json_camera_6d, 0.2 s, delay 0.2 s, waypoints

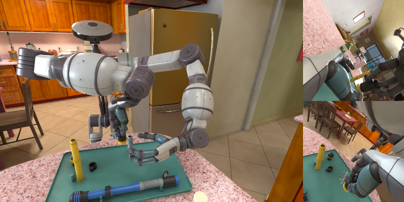R -132 117 673, -1 93 37, -65 -29 70, 22, tips 22 35 153, 30 74 154, 5 79 154. L -57 174 659, -94 -12 32, 34 -47 81, 74, tips 22 -11 153, 30 -105 155, 6 -106 154. Camera 585, 2 -93 -38
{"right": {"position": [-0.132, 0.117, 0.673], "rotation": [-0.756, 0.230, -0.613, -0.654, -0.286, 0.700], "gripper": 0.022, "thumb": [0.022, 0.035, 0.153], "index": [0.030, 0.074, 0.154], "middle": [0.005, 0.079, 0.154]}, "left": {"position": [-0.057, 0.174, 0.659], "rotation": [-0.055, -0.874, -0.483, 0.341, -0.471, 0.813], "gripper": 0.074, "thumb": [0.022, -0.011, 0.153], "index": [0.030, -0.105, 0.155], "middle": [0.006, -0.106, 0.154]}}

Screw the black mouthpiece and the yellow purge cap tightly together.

{"right": {"position": [-0.140, 0.108, 0.662], "rotation": [-0.559, 0.289, -0.777, -0.829, -0.221, 0.514], "gripper": 0.008, "thumb": [0.025, 0.069, 0.141], "index": [0.029, 0.053, 0.145], "middle": [0.006, 0.067, 0.149]}, "left": {"position": [-0.096, 0.177, 0.675], "rotation": [-0.053, -0.881, -0.470, 0.338, -0.459, 0.822], "gripper": 0.075, "thumb": [0.022, -0.011, 0.153], "index": [0.030, -0.105, 0.155], "middle": [0.006, -0.105, 0.154]}}
